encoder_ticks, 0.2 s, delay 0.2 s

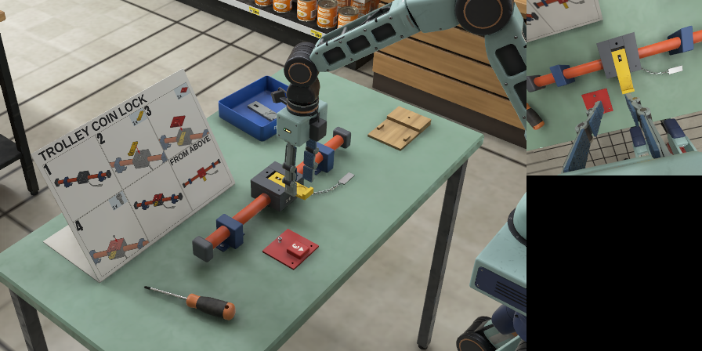R joints -16 28 6 97 -3 55 23, 501 181 998, 0 0 -100, 0 -100 0, 50. Torso joints 372. Base. Camera -248 1197 2025, 50 -60 -63, -77 -64 -1
1863,2364,2117,3154,2012,2674,2312,50,372,0,0,2048

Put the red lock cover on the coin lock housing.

1775,2357,2131,3207,2003,2632,2421,50,372,0,0,2048
